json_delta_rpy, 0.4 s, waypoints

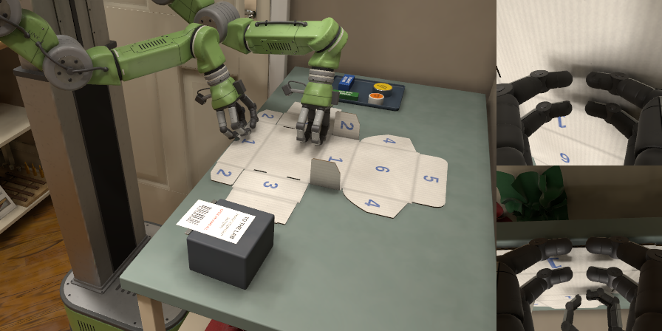R 379 30 6, 46 1 -89, -1 100 1, 12, tips 18 -14 129, 18 14 129, -18 15 131, -18 -15 131. L 548 34 10, 2 -39 -92, 2 92 -39, 12, tips 18 14 130, 18 -15 131, -18 -15 131, -18 15 131. Base. Camera 776 -931 597, -31 77 -55, 93 38 0

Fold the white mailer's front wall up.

{"right": {"position": {"x": 5.9, "y": -0.2, "z": 6.1}, "rotation": {"roll": 0.4, "pitch": -19.2, "yaw": -0.1}, "grip": 0.14, "thumb": {"thumb_x": 0.1, "thumb_y": -4.0, "thumb_z": 4.0}, "index": {"index_x": 0.0, "index_y": 1.9, "index_z": 4.0}, "middle": {"middle_x": 0.0, "middle_y": 0.2, "middle_z": -0.4}, "ring": {"ring_x": 0.0, "ring_y": 0.0, "ring_z": -0.4}}, "left": {"position": {"x": -9.6, "y": -0.6, "z": -21.7}, "rotation": {"roll": -1.8, "pitch": 1.7, "yaw": 0.5}, "grip": 0.18, "thumb": {"thumb_x": 0.8, "thumb_y": 9.0, "thumb_z": 4.8}, "index": {"index_x": 0.0, "index_y": -0.2, "index_z": 0.3}, "middle": {"middle_x": 0.0, "middle_y": 0.2, "middle_z": 0.4}, "ring": {"ring_x": 0.0, "ring_y": 6.2, "ring_z": 2.8}}, "base": {"forward": 0.2, "left": 0.5, "turn_left": 0.0}}
